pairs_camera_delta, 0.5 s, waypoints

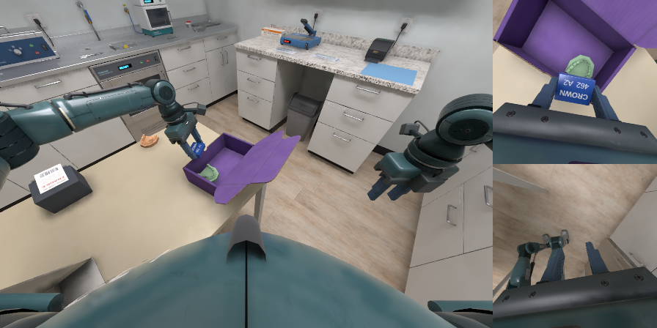R 332 74 404, 0 67 74, 100 0 0, 40. L -178 -54 593, 26 66 70, -17 75 -64, 59. Base. Head 0 49. Camera 1343, 0 -66 -75

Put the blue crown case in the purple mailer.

R: position x=+0 y=+0 z=+0 | L: position x=+113 y=+11 z=+5 rotation rx=+0.2 ry=+14.6 rz=+16.5 grip=-15 | head pan=+0.1 tilt=+0.0
